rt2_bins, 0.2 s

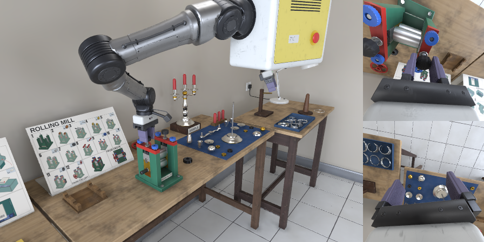R 326 -422 321, -31 -21 -93, -57 82 0, 94. L 301 387 223, 0 0 -100, -40 92 0, 31. Base. Camera -598 795 625, 80 -51 -32, -55 -84 -2

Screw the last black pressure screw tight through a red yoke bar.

0 128 128 128 128 128 128 0 128 128 128 128 128 45 254 128 128 128
